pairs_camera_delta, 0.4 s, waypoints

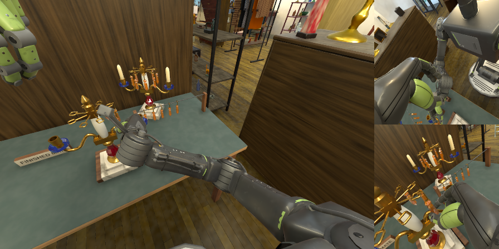R -239 7 510, -79 14 60, 40 -61 68, 3, tips 16 35 124, 16 61 125, 7 45 62, -10 43 56, -22 41 51. L -222 -64 166, 0 74 67, -99 -7 8, 36, tips 15 -21 124, 24 -72 125, 6 -73 125, -10 -40 66, -21 -39 60. Base. Head -15 42. Camera 571, 0 -74 -67

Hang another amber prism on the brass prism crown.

R: position x=+0 y=+0 z=+1 rotation rx=-0.1 ry=+0.1 rz=+0.0 grip=+2 thumb thumb_x=+0 thumb_y=-2 thumb_z=+0 index index_x=+0 index_y=+2 index_z=+0 middle middle_x=+0 middle_y=+0 middle_z=+0 ring ring_x=+0 ring_y=-1 ring_z=+0 little little_x=+1 little_y=+0 little_z=+0 | L: position x=-1 y=+0 z=+1 rotation rx=-0.1 ry=-0.1 rz=+0.1 grip=+1 thumb thumb_x=+0 thumb_y=+0 thumb_z=+0 index index_x=+0 index_y=+0 index_z=+0 ring ring_x=+0 ring_y=+0 ring_z=+0 little little_x=+1 little_y=+0 little_z=-1 | base forward=+0 left=+0 turn_left=+0.0
